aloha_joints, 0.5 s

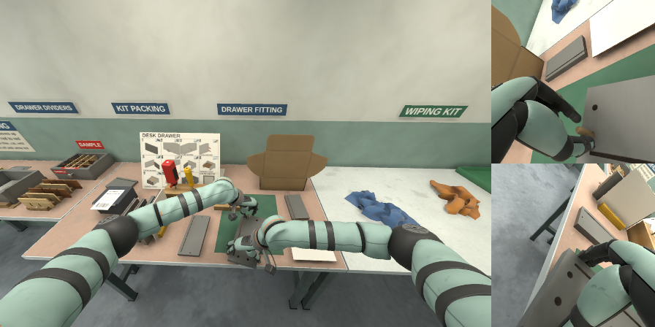R joints 62 36 -80 102 70 -47 21, 395 22 36, 0 0 -100, 27 96 0, 81, tips 12 -17 99, 19 94 102, 4 92 104. L joints 63 28 -62 74 85 -57 6, 543 1 66, 0 0 -100, -49 87 0, 11, tips 12 -22 104, 13 -55 106, 5 -36 57. Torso joints 289. Base. Camera 126 3 631, 81 3 -59, 3 -100 0
[1.091, 0.493, -1.079, 1.292, 1.480, -0.988, 0.102, 0.14, 0.012, -0.022, 0.104, 0.013, -0.055, 0.106, 0.005, -0.036, 0.057, 1.090, 0.628, -1.401, 1.778, 1.218, -0.827, 0.370, 1.00, 0.012, -0.017, 0.099, 0.019, 0.094, 0.102, 0.004, 0.092, 0.104, 0.289, 0.000, 0.000, 0.000]

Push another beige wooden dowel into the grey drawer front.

[1.108, 0.508, -1.067, 1.289, 1.507, -1.007, 0.101, 0.14, 0.013, -0.023, 0.105, 0.013, -0.056, 0.106, 0.005, -0.037, 0.062, 1.091, 0.628, -1.401, 1.778, 1.218, -0.828, 0.370, 1.00, 0.012, -0.013, 0.101, 0.018, 0.086, 0.105, 0.003, 0.088, 0.105, 0.289, 0.000, 0.000, 0.000]
